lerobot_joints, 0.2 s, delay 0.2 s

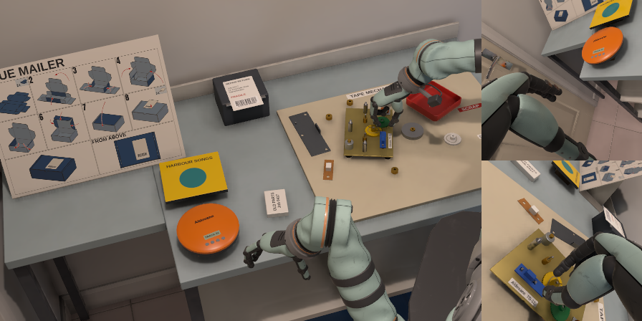R joints -18 66 2 111 80 -51 6, 345 -441 73, 0 -1 -100, 95 30 0, 9, tips 13 23 104, 13 52 105, 5 37 62. L joints 19 -6 -19 131 43 -146 73, 391 103 194, 0 0 -100, -100 0 0, 81, tips 13 10 103, 18 -89 104, 3 -89 105. Torso joints 329. Base. Camera 83 775 1222, 33 -62 -71, -92 -39 -8
{"right_j1.pos": -18.5, "right_j2.pos": 66.3, "right_j3.pos": 2.2, "right_j4.pos": 110.6, "right_j5.pos": 80.1, "right_j6.pos": -50.9, "right_j7.pos": 6.5, "right_grip.pos": 11, "right_thumb_x.pos": 12.9, "right_thumb_y.pos": 23.1, "right_thumb_z.pos": 104.2, "right_index_x.pos": 13.2, "right_index_y.pos": 51.9, "right_index_z.pos": 105.2, "right_middle_x.pos": 5.1, "right_middle_y.pos": 36.7, "right_middle_z.pos": 62.0, "left_j1.pos": 18.6, "left_j2.pos": -5.9, "left_j3.pos": -18.8, "left_j4.pos": 131.0, "left_j5.pos": 42.6, "left_j6.pos": -146.1, "left_j7.pos": 73.0, "left_grip.pos": 100, "left_thumb_x.pos": 12.8, "left_thumb_y.pos": 10.3, "left_thumb_z.pos": 103.3, "left_index_x.pos": 17.8, "left_index_y.pos": -89.0, "left_index_z.pos": 104.3, "left_middle_x.pos": 3.4, "left_middle_y.pos": -89.5, "left_middle_z.pos": 105.3, "t1.pos": 328.9, "forward.pos": 0.0, "left.pos": 0.0, "turn_left.pos": 0.0}

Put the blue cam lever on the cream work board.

{"right_j1.pos": -19.1, "right_j2.pos": 65.3, "right_j3.pos": 1.9, "right_j4.pos": 114.9, "right_j5.pos": 74.4, "right_j6.pos": -52.5, "right_j7.pos": 14.7, "right_grip.pos": 8, "right_thumb_x.pos": 13.0, "right_thumb_y.pos": 26.0, "right_thumb_z.pos": 104.4, "right_index_x.pos": 12.9, "right_index_y.pos": 52.4, "right_index_z.pos": 104.5, "right_middle_x.pos": 5.1, "right_middle_y.pos": 36.7, "right_middle_z.pos": 63.0, "left_j1.pos": 18.6, "left_j2.pos": -6.0, "left_j3.pos": -18.8, "left_j4.pos": 131.0, "left_j5.pos": 42.6, "left_j6.pos": -146.1, "left_j7.pos": 73.0, "left_grip.pos": 100, "left_thumb_x.pos": 12.8, "left_thumb_y.pos": 10.3, "left_thumb_z.pos": 103.3, "left_index_x.pos": 17.8, "left_index_y.pos": -89.0, "left_index_z.pos": 104.3, "left_middle_x.pos": 3.4, "left_middle_y.pos": -89.5, "left_middle_z.pos": 105.3, "t1.pos": 328.9, "forward.pos": 0.0, "left.pos": -0.1, "turn_left.pos": 0.0}
